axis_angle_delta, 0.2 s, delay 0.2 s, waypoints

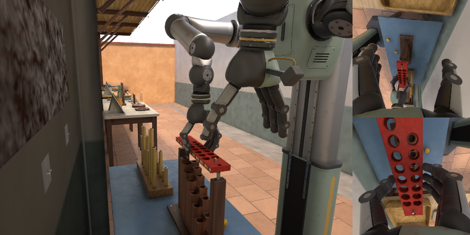R 427 55 322, -1 0 -100, -100 2 1, 54, tips 0 -42 145, 23 29 146, 0 29 147, -23 30 147. L 476 356 460, -1 -17 -99, 100 -1 -1, 126, tips 0 76 145, 23 -74 147, 0 -74 147, -23 -74 147. Base. Camera 728 721 567, -30 -93 -20, -95 31 0

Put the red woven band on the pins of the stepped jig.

right position: 0.0 0.0 0.0; rotation: 0.81 -0.06 0.58 0.9; gripper: 3.8; thumb: 0.0 1.6 -0.2; index: 0.0 -0.9 -0.2; middle: 0.0 -1.0 -0.2; ring: 0.0 -1.0 -0.2
left position: 0.0 0.0 0.0; rotation: 1.00 0.02 0.02 0.1
base: 0.0 0.0 0.0
